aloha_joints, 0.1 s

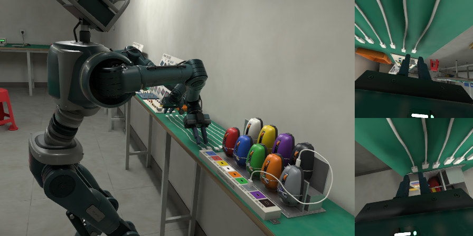R joints 96 3 -128 72 96 -100 -17, 476 -164 837, -12 -70 -70, 99 -16 -1, 24. L joints 95 22 -125 75 71 -90 -43, 560 293 838, 12 69 -71, -99 16 -1, 21. Torso joints 344. Base. Camera -282 -1186 1307, 50 82 -28, 86 -50 7
[1.660, 0.376, -2.188, 1.302, 1.246, -1.577, -0.742, 0.19, 1.679, 0.057, -2.237, 1.258, 1.681, -1.752, -0.304, 0.22, 0.344, 0.000, 0.000, 0.000]

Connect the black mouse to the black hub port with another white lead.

[1.622, 0.388, -2.173, 1.283, 1.203, -1.560, -0.755, 0.19, 1.658, 0.069, -2.250, 1.247, 1.668, -1.733, -0.306, 0.22, 0.347, 0.000, 0.000, 0.000]
